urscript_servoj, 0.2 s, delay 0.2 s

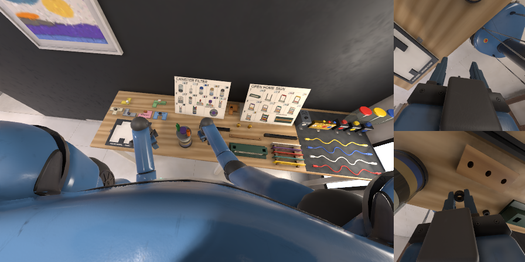R joints -28 19 62 0 -81 -4, 488 2 64, 0 1 -100, 53 -85 0, 24. L joints 18 -8 120 0 -112 -69, 362 306 201, 0 0 -100, -78 -62 0, 56. Torso joints 791. Base. Camera 93 8 947, 46 6 -89, 13 -99 0
servoj([-0.4874, 0.3319, 1.0815, 0.0054, -1.4072, -0.0754]) # right
rq_move(191) # right
servoj([0.3098, -0.1348, 2.0866, 0.0013, -1.9535, -1.2102]) # left
rq_move(104) # left
set_torso([0.791])
set_base([0.000, 0.000, 0.0000])

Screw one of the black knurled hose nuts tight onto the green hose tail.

servoj([-0.4701, 0.3364, 1.3245, -0.0014, -1.6652, -0.8830]) # right
rq_move(201) # right
set_base([0.000, 0.000, -0.0001])
